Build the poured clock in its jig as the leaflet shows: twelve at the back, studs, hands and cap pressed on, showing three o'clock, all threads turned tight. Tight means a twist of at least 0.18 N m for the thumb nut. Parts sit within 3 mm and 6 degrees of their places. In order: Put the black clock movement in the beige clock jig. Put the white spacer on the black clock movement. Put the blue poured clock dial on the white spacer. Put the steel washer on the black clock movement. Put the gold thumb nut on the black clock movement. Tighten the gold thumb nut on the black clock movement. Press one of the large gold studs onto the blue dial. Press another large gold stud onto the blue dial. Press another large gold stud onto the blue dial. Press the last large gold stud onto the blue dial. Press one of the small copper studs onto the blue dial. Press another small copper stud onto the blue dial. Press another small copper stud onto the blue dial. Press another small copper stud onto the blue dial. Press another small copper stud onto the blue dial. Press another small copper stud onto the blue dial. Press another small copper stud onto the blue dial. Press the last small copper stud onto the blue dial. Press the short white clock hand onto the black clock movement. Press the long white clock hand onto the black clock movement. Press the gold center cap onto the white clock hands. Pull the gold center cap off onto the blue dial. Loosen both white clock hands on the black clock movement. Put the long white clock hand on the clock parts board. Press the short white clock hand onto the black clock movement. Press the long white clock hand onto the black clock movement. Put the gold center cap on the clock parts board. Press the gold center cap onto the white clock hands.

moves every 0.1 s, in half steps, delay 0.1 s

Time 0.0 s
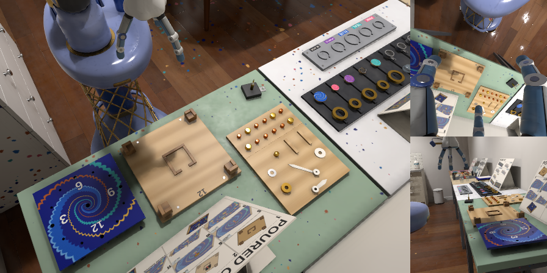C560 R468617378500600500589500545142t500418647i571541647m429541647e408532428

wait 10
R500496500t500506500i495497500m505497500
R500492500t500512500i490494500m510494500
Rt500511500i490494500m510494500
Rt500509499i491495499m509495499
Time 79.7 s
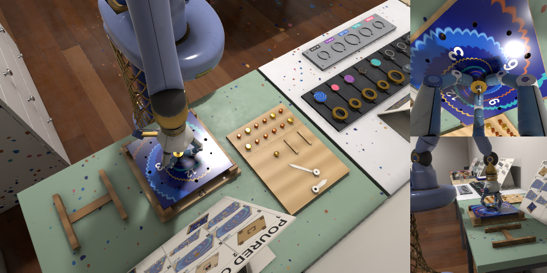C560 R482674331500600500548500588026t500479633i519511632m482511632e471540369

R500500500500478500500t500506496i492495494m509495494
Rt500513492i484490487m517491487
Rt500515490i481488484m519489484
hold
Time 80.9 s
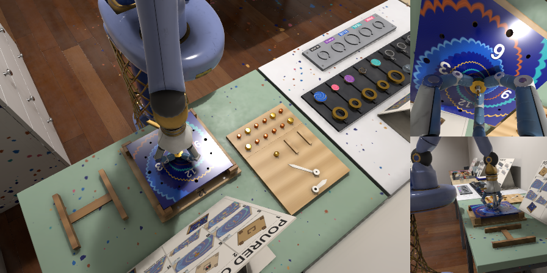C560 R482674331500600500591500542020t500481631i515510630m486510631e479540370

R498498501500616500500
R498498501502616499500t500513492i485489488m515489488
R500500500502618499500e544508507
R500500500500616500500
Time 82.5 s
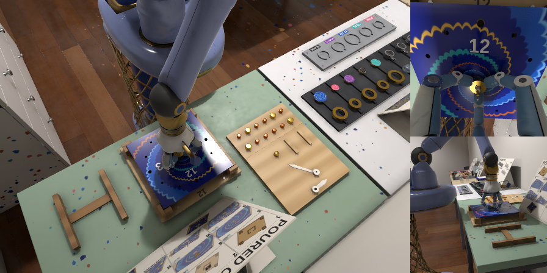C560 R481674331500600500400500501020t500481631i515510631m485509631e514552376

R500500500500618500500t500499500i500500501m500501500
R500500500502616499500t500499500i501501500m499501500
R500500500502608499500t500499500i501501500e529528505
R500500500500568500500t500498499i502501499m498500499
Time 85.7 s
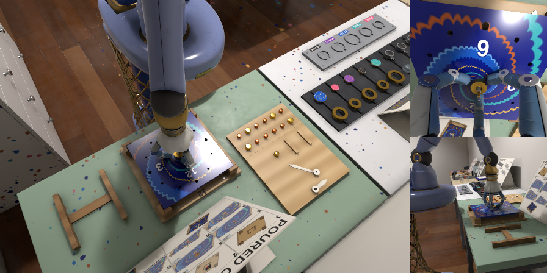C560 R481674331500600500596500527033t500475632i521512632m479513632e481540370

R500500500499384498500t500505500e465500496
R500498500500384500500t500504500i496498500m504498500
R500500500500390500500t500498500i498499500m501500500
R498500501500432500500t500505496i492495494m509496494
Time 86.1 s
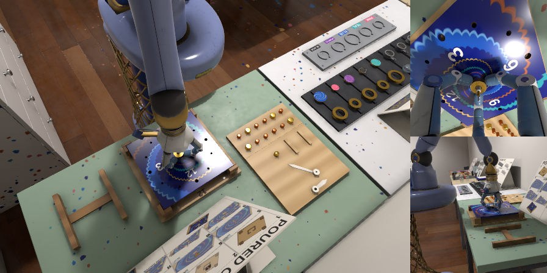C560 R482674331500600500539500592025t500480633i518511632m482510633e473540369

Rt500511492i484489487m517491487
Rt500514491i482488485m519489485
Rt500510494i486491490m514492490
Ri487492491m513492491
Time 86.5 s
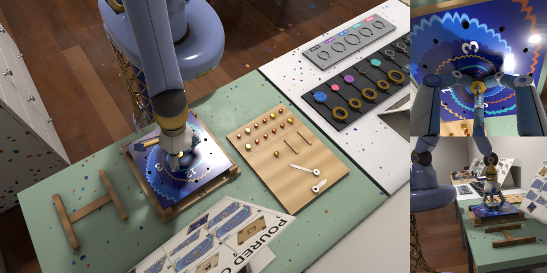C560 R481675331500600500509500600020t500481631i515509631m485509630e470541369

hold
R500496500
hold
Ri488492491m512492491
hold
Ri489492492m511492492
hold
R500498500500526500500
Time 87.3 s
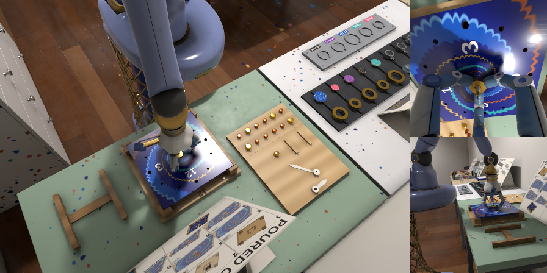C560 R481674331500600500510500599020t500480631i515509631m485509631e470541369

R500498500500574500500
R500496500500606500500t500509495i489493492
R500496500500616500500t500511493i487492490m512491490
R500498500500618500500t500512492i485491488m514489489
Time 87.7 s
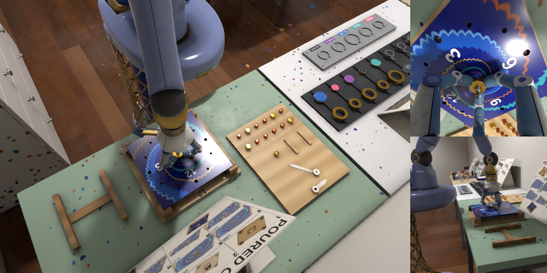C560 R481674331500600500564500577020t500480631i515509631m485509631e474540370

R500498500500616500500t500513491i484490487m515489487
R500498500500616500500
R500498500502618499500m515489488
R500498500502618499500
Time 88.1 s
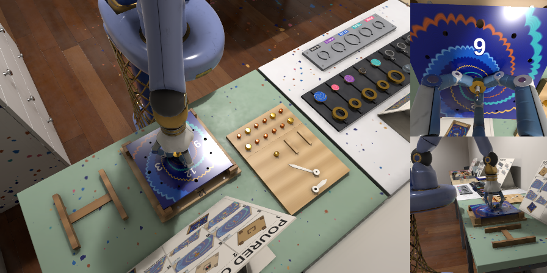C560 R482674331500600500600500499020t500481631i515509631m485509631e482540371

R500498500500618500500e544506507
R500498500500618500500
R501498502502618499500
R499498503502616499500
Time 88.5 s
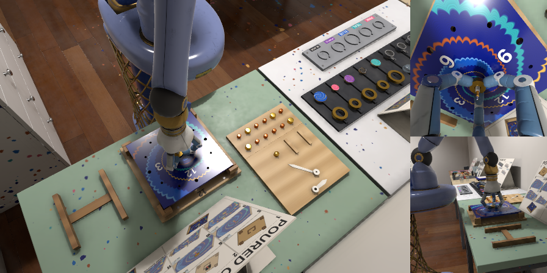C560 R482674331500600500561500421020t500481631i515509631m485509631e490542372

R498500501500616500500i485491488m514488489
R501500502500618500500e549516508
R498498501500616500500
R501498502500616500500
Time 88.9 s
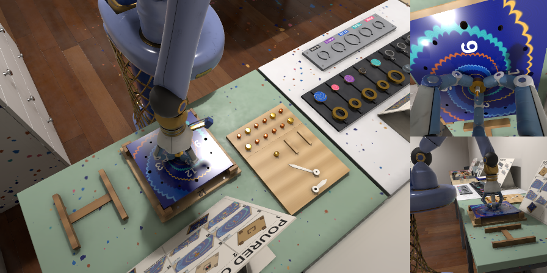C560 R481674331501600500487500401020t500481631i515509631m485509631e499544373

R501498502502618499500
R501498502502620499500
R500500500500618500500
R500498500500616500500e543526509
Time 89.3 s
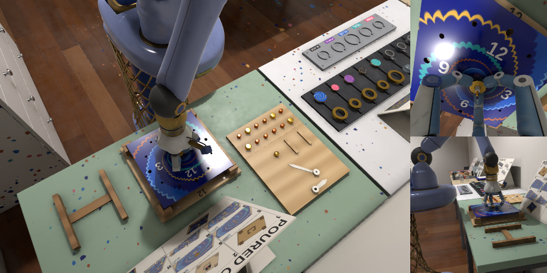C560 R481674331501600500409501459020t500481631i514509631m485509631e508548375

R501498502500616500500
R503498501501616502500t500507496i492495495m507494495
R500498500502618499500t500500499i499500500m501500500
R500500500500618500500t500499500i501500500m499500500
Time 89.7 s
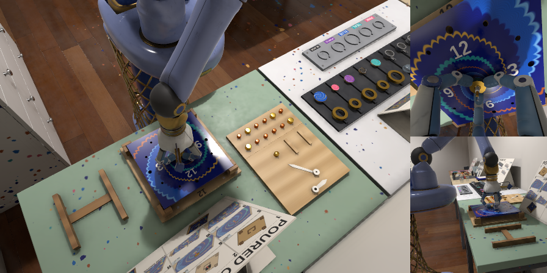C560 R481674331500600500406500534020t500481631i515509631m485509631e517554377

R500500500500616500500t500498500i501500500m499500500e534530508
R500500500500592500500i501501499m499500499
R500500500500544500500t500498499i502501499m498500499
Rt500496499i502502499m497500499
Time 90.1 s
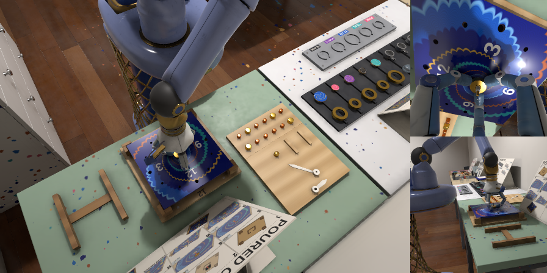C560 R482674331500600500464500593025t500478631i517510631m483511632e523559378

Rt500496500
Rt500499500
Rt500501501i502501501m499501501
Rt500501501m498501501
Ri502501501
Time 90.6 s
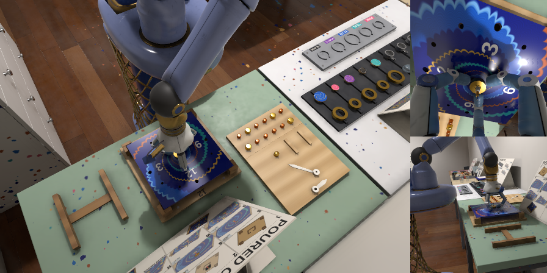C560 R481674331500600500465501594031t500476631i520512631m480511632e523560378

R500502500i502500501
Rm499501501
Rt500500501i501500501
hold
R500498500500492500500
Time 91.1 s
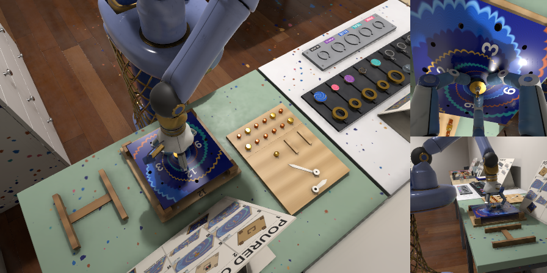C560 R481675331500600500465500594033t500475632i521512632m479512632e523560378

R500498500500450500500
R498500501500406500500
R498500501500386500500
R500500500498382501500e473476496
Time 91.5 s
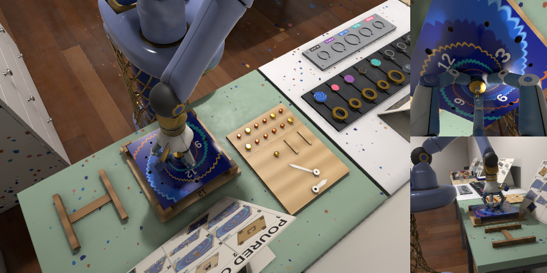C560 R481675331501600500426500567033t500475633i521513632m479512633e520557377

R502500499498382501500
R500498500500382500500
R500498500500384500500
R500498500500382500500
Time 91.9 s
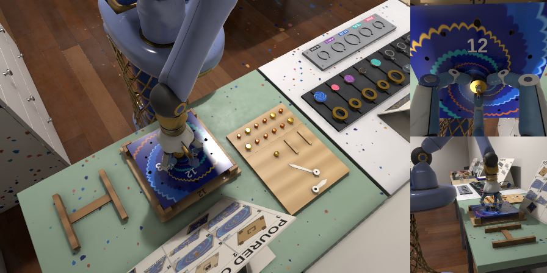C560 R481674331500600500401500484033t500475633i521513632m479513633e513552376

R500500500500380500500
R500500500500380500500e462480493
R500498500500382500500
R500498500500384500500
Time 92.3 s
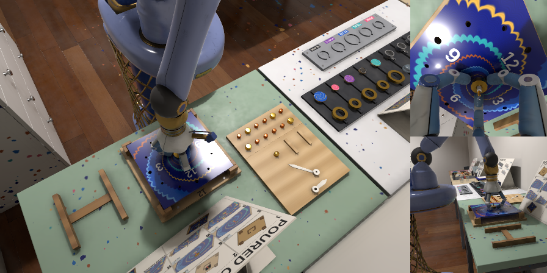C560 R481675331500600500442500418033t500475633i521512633m479513633e505547374

R498500501500384500500
R500498500500382500500e460486494
R500498500500380500500
R500500500500384500500
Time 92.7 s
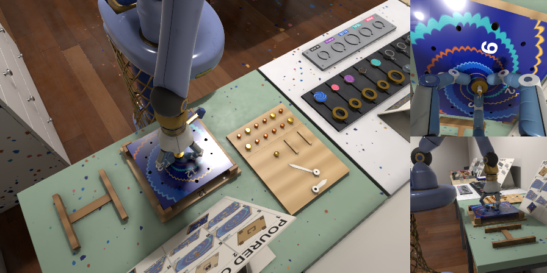C560 R481674331500600500538500408033t500475633i521512633m479513633e496543373

R500500500500382500500
R500498500499384498500e465494494
R500498500500384500500
R500500500500384500500
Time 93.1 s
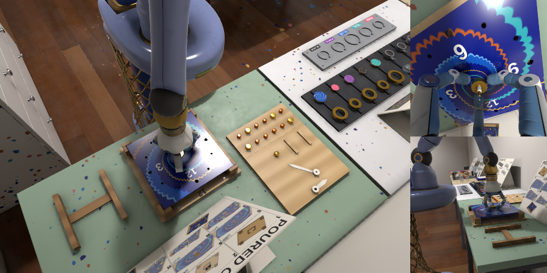C560 R481674331500600500596500472033t500475633i521512633m479513633e487541371

R500500500500382500500
R498498501500382500500t500503500i498499500m502498500
R500498500500382500500t500505500i496497500m504497500
R500500500500384500500t500505500
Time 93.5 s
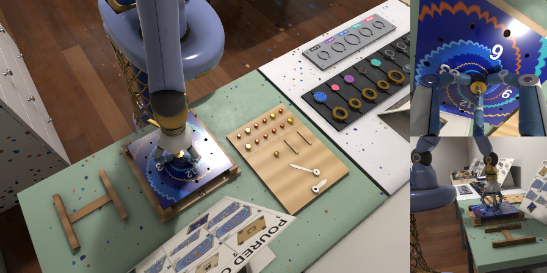C560 R481674331500600500582500558031t500477633i521512633m479512633e479540370

R500500500497384499500t500504500i496497500m505498500
R500498500499392498500t500499500i499500500m501500500
R499498503500432500500t500505496i491495495m510495494e483500499
R498500501500476500500t500512491i483490486m518490486
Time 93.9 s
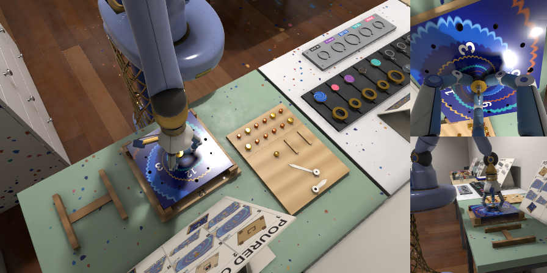C560 R482674331500600500520500598025t500480633i518510633m482510633e470540369

Rt500514490i481488484m520489484
Rt500511493i487491489m514492489
Rt500510494i488491491m513492491
Ri489491491
Rt500509494m512493491
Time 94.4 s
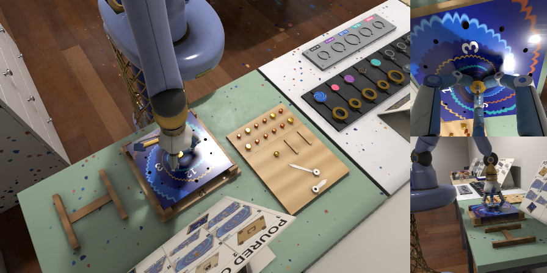C560 R481674331500600500510500600020t500481632i515509631m484509631e470540369

R500496500i489492492
Ri490492492m511493492
hold
hold
R500498500500550500500
